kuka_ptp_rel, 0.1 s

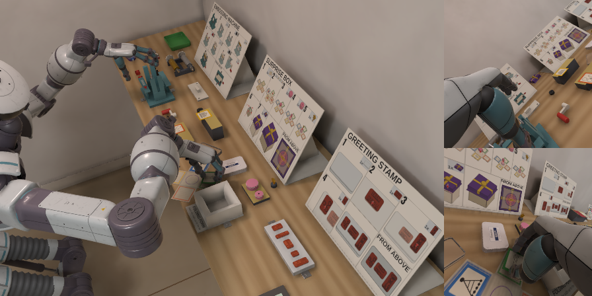R joints 132 49 -100 123 51 -97 115, 724 -197 894, 13 2 -99, 76 -65 9, 31, tips 21 32 154, 33 81 155, 9 85 155. L joints 55 60 11 130 62 -76 12, 660 378 1045, 42 -1 -91, -85 34 -40, 119, tips 21 14 152, 30 -130 154, 6 -130 154. Torso joints 306. Camera 441 -1375 2011, 21 74 -64, 92 -38 -12

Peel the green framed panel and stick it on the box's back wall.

R: PTP_REL {A1 -0.22, A2 -0.39, A3 -0.14, A4 -0.28, A5 0.11, A6 -0.90, A7 0.72}
R: GRIP(16.7)
